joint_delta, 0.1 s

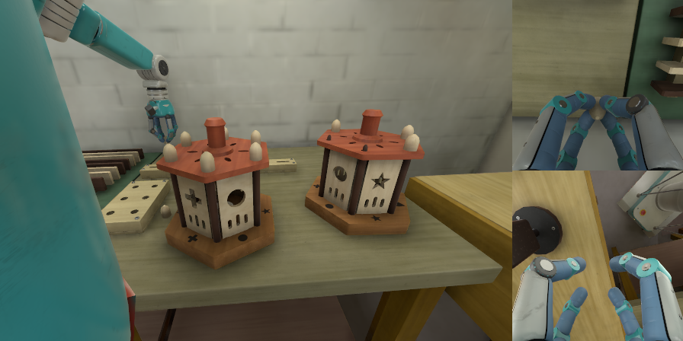R joints 80 74 -58 117 102 -97 -25, 420 -285 234, -1 -1 -100, 5 100 -1, 39, tips 0 -26 123, 26 0 123, 0 26 123, -26 0 123. L joints 42 94 -73 49 119 -69 -26, 326 786 73, -2 2 -100, -97 -23 1, 11, tips 0 12 122, 12 0 123, 0 -13 122, -12 0 122. Torso joints 429. Base. Head 52 24. Camera 156 72 257, 56 72 -42, 78 -62 -2

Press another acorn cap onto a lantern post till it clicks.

R500500500500500500500499t500500500i499500500m500500500r500500500 L538560508593471471556489t500477484i467500474m500532475r533500474 B500500500
